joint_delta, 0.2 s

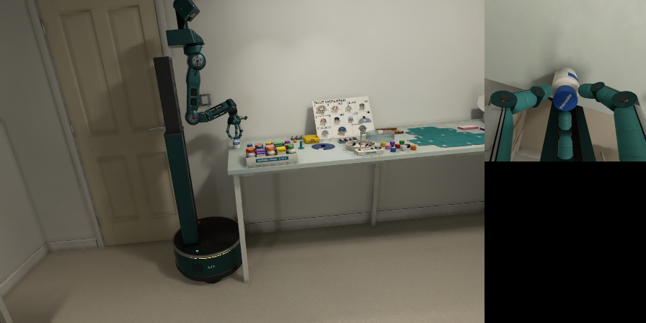R joints -8 -18 126 35 -88 121, 288 95 939, 0 0 -100, -30 -95 0, 41, tips 0 -29 152, 25 15 153, -25 14 153. Torso joints 824. Base. Camera 73 -1851 1396, 12 94 -31, 98 -15 -9

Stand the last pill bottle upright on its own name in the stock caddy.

R501499495500505495491t500505500i496497500m505497500 B500500500
